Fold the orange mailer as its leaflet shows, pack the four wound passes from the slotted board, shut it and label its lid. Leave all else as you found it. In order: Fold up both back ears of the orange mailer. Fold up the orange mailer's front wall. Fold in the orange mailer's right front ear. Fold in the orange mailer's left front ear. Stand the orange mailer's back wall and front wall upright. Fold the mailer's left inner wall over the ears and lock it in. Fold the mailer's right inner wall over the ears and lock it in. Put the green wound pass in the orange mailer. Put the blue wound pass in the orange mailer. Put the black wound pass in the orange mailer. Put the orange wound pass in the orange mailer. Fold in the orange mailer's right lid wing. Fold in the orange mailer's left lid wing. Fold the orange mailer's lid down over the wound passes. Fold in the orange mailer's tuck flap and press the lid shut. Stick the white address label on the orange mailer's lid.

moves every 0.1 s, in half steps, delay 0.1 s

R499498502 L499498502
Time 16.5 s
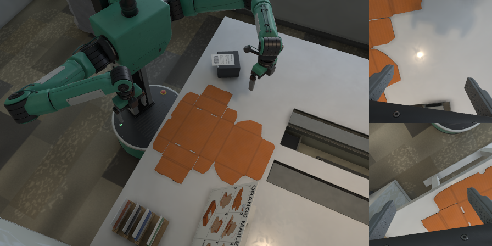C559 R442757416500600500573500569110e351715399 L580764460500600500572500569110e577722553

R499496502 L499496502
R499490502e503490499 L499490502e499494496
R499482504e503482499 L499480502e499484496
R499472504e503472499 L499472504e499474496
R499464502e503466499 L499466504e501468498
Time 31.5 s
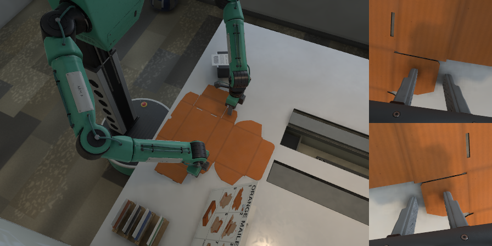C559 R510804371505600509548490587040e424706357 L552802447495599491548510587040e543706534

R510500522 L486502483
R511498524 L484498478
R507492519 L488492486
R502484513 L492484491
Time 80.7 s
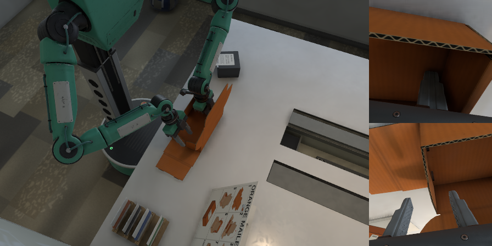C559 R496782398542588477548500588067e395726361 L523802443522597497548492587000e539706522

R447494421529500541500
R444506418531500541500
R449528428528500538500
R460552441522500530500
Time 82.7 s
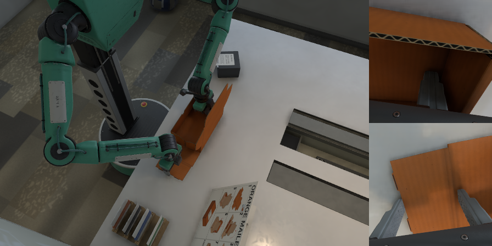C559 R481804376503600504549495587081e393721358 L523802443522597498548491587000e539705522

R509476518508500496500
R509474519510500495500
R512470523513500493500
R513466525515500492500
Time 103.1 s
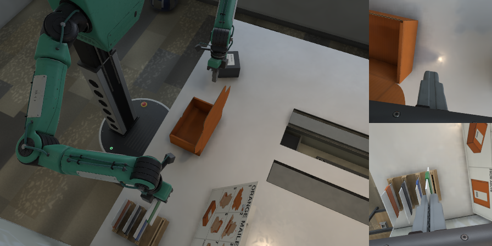C559 R475742326503600498589496455001e384701350 L530770467493596473545527585000e548689570

R534502626499500496500
R534502628500500494500
R534504628500500494500
R534506626497502495500
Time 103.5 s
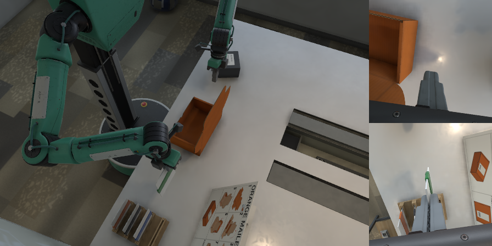C559 R482742352507600496589492454001e386705351 L530770467493596473545527585000e548689570

R534508626497502495500
R534512626497500495500
R533518623498500493500e562538522
R533520621498500493500 L499498502
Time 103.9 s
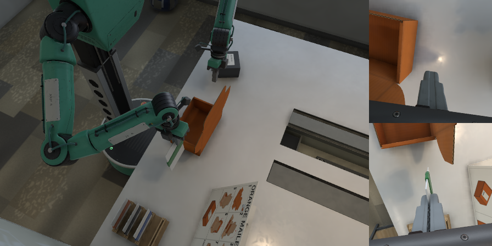C559 R490744378511599494588487454001e396713354 L530770467493596473545527585000e548689570

R531520621497500495500
R533520621497502495500
R533522621498502493500
R533530615497500491500e571540549
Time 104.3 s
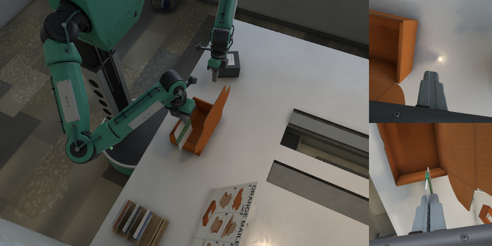C559 R497749403515598491587483453001e411722361 L530770467493596473545527585000e548689570

R534544605493500487500e558540549
R537564576488500477500e528542544
R539586544484500466500e490546532
R533596516481500461500
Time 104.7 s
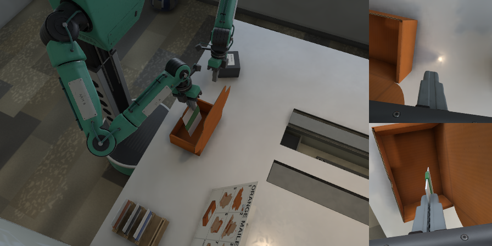C559 R505760422527595485584469455001e422731371 L530770467493596473545528585000e548689570

R523594501484500466500e447562536
R514582494487498473500e441568547
R511566491491500482500e450560545
R507542492495500490500e469538532
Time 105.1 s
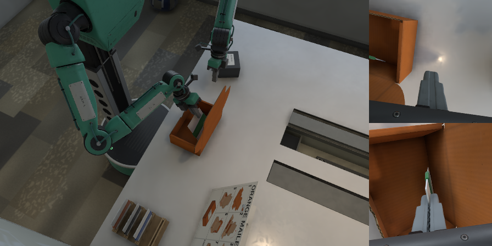C559 R510779423547585475575447460001e413744379 L530770467493596473545528585000e548689570

R502518494497500497500
hold
hold
R498498499
hold
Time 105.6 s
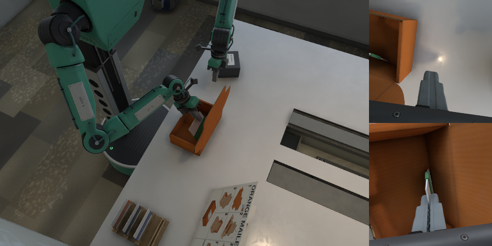C559 R511783422549583474573444461001e409748383 L530770467493596473545528585000e548689570

hold
R497500497
hold
hold
hold
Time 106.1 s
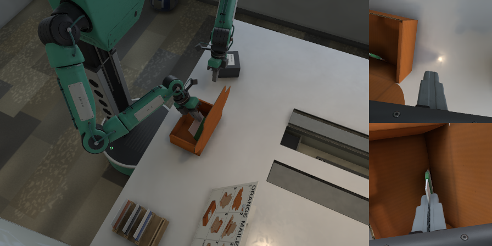C559 R511783422549583474573444461001e409748383 L530770467493596473545528585000e548689570

R503504497501500503540
R508512496505500510540
R502528501511500520540
R490538505514500528540
R483540507517500533540
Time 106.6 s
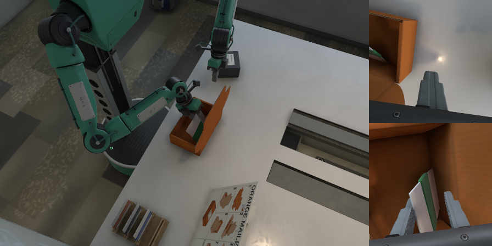C559 R512786422543587477577451459050e411748383 L530770467493596473545528585000e548689570

R483538507517500533500e527496508
R487536508517500533500
R487532507519500533500
R485528508518500531500
